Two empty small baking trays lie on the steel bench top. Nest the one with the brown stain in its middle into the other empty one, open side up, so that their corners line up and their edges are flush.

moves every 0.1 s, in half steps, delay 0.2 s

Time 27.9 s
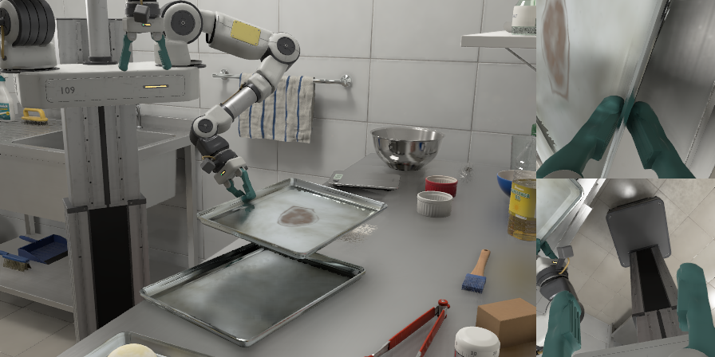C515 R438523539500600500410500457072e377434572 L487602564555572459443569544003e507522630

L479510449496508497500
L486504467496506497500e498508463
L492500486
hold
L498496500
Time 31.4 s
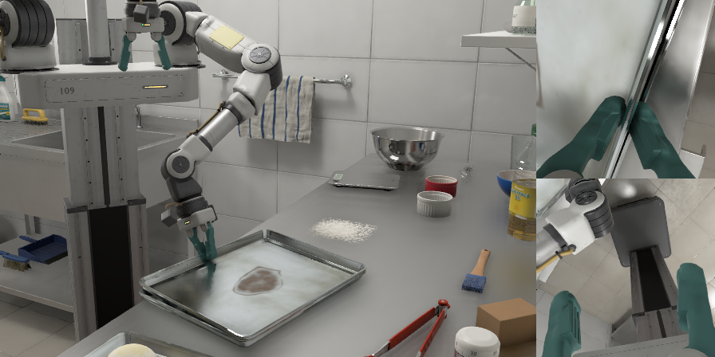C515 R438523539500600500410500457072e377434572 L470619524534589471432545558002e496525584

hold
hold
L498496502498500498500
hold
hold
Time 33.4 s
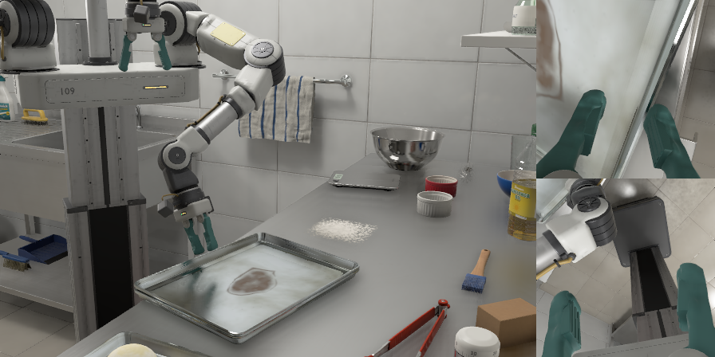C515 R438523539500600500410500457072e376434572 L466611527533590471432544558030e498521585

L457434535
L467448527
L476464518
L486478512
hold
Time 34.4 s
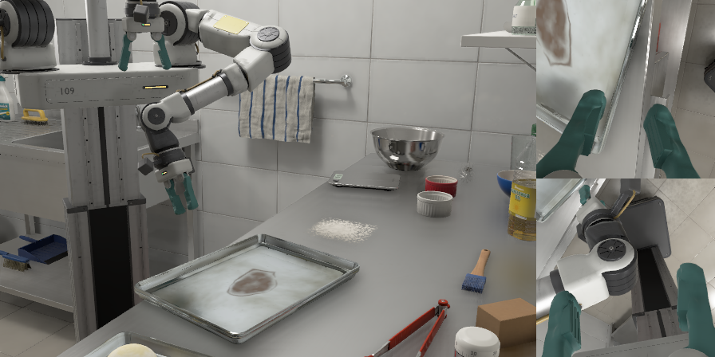C515 R438523539500600500410500457072e376434572 L457596535533590471431544558030e501515586

hold
hold
hold
hold
hold
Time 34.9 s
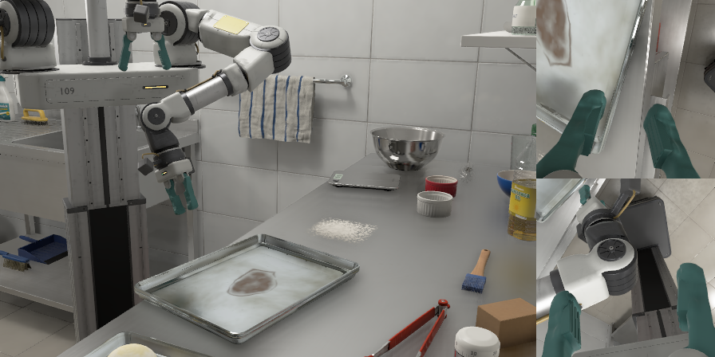C515 R438523539500600500410500457072e376434572 L457596535533590472431544558030e501515585

hold
hold
hold
hold
hold
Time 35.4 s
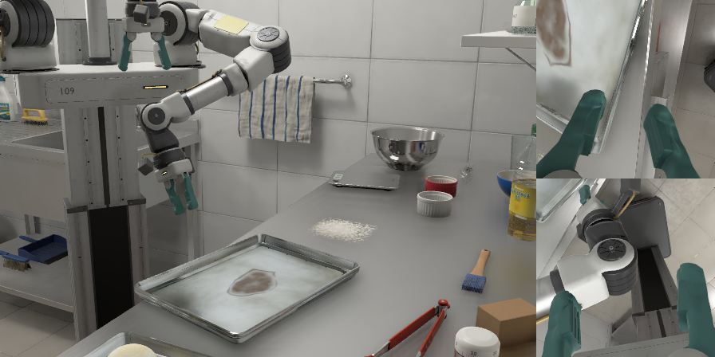C515 R438523539500600500410500457072e376434572 L457596535533590472431544558030e501515585

done
